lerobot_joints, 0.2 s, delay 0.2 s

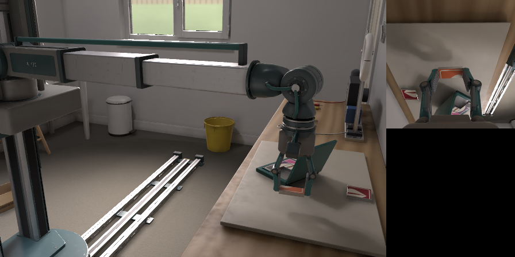R joints 10 91 260 264 0 -91 76, 1019 -170 68, 0 0 -100, -100 -7 0, 52. Torso joints 582. Base. Camera 1078 -902 440, -35 88 -32, 93 37 0
{"j1.pos": 10.0, "j2.pos": 91.4, "j3.pos": 260.1, "j4.pos": 263.6, "j5.pos": 0.1, "j6.pos": -91.2, "j7.pos": 76.3, "grip.pos": 55, "t1.pos": 582.1, "forward.pos": 0.0, "left.pos": 0.0, "turn_left.pos": 0.0}

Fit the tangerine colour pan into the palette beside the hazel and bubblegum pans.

{"j1.pos": 4.3, "j2.pos": 92.5, "j3.pos": 219.7, "j4.pos": 223.0, "j5.pos": -0.1, "j6.pos": -92.6, "j7.pos": 49.4, "grip.pos": 49, "t1.pos": 582.1, "forward.pos": 0.0, "left.pos": 0.2, "turn_left.pos": 0.0}
